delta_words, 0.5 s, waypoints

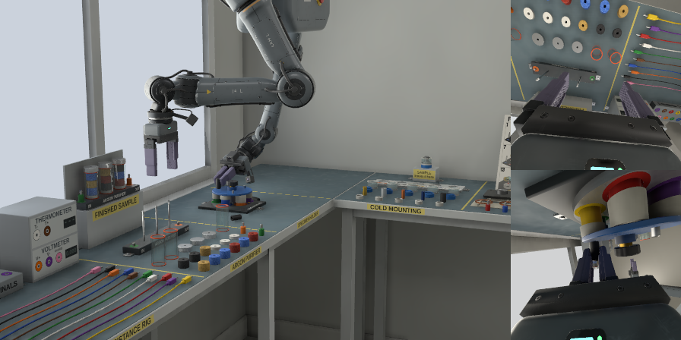R -125 577 2761, -52 41 -75, 82 0 -57, 16. L -251 416 2158, 0 100 0, -42 0 -91, 94. Base. Camera 662, 0 19 98, 100 1 0

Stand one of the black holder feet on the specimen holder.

R right 0 tipaway 0 open 11 L right 0 B500500500
